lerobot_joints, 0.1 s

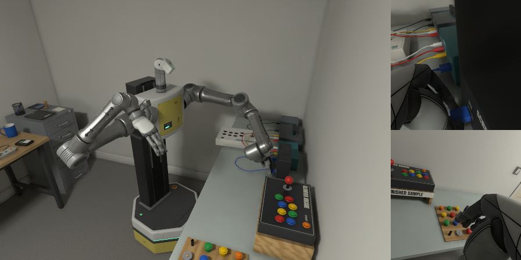R joints 4 84 49 131 -92 100 -121, 380 -382 334, 18 18 -97, 94 -33 12, 104, tips 9 -10 133, 25 112 135, 7 113 135, -11 113 131. L joints 93 22 -105 54 -104 92 -10, 744 144 31, 46 13 -88, 32 -95 3, 6, tips 17 -35 121, 19 -65 123, 7 -49 67, -11 -47 60. Torso joints 642. Base. Camera 1080 -1024 904, -53 71 -47, 80 60 -1
{"right_j1.pos": 3.8, "right_j2.pos": 84.1, "right_j3.pos": 48.5, "right_j4.pos": 131.4, "right_j5.pos": -92.2, "right_j6.pos": 100.5, "right_j7.pos": -120.8, "right_grip.pos": 100, "right_thumb_x.pos": 8.8, "right_thumb_y.pos": -10.0, "right_thumb_z.pos": 133.1, "right_index_x.pos": 24.9, "right_index_y.pos": 112.3, "right_index_z.pos": 134.9, "right_middle_x.pos": 6.5, "right_middle_y.pos": 112.7, "right_middle_z.pos": 135.3, "right_ring_x.pos": -11.4, "right_ring_y.pos": 113.1, "right_ring_z.pos": 131.3, "left_j1.pos": 92.5, "left_j2.pos": 22.4, "left_j3.pos": -105.4, "left_j4.pos": 54.5, "left_j5.pos": -103.6, "left_j6.pos": 91.6, "left_j7.pos": -9.6, "left_grip.pos": 5, "left_thumb_x.pos": 17.3, "left_thumb_y.pos": -35.4, "left_thumb_z.pos": 121.4, "left_index_x.pos": 18.8, "left_index_y.pos": -65.2, "left_index_z.pos": 122.9, "left_middle_x.pos": 6.9, "left_middle_y.pos": -49.1, "left_middle_z.pos": 67.4, "left_ring_x.pos": -10.7, "left_ring_y.pos": -46.6, "left_ring_z.pos": 60.3, "t1.pos": 641.8, "forward.pos": 0.0, "left.pos": 0.0, "turn_left.pos": 0.0}

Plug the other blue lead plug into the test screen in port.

{"right_j1.pos": 3.8, "right_j2.pos": 84.1, "right_j3.pos": 48.3, "right_j4.pos": 131.3, "right_j5.pos": -92.3, "right_j6.pos": 100.3, "right_j7.pos": -120.9, "right_grip.pos": 100, "right_thumb_x.pos": 8.8, "right_thumb_y.pos": -9.9, "right_thumb_z.pos": 133.1, "right_index_x.pos": 24.9, "right_index_y.pos": 112.2, "right_index_z.pos": 134.9, "right_middle_x.pos": 6.5, "right_middle_y.pos": 112.7, "right_middle_z.pos": 135.4, "right_ring_x.pos": -11.4, "right_ring_y.pos": 113.0, "right_ring_z.pos": 131.4, "left_j1.pos": 92.3, "left_j2.pos": 21.6, "left_j3.pos": -105.6, "left_j4.pos": 52.1, "left_j5.pos": -104.0, "left_j6.pos": 91.5, "left_j7.pos": -11.1, "left_grip.pos": 0, "left_thumb_x.pos": 20.7, "left_thumb_y.pos": -66.2, "left_thumb_z.pos": 106.7, "left_index_x.pos": 24.8, "left_index_y.pos": -36.8, "left_index_z.pos": 104.6, "left_middle_x.pos": 6.9, "left_middle_y.pos": -49.2, "left_middle_z.pos": 67.4, "left_ring_x.pos": -10.7, "left_ring_y.pos": -45.7, "left_ring_z.pos": 60.3, "t1.pos": 641.8, "forward.pos": 0.1, "left.pos": 0.0, "turn_left.pos": 0.0}
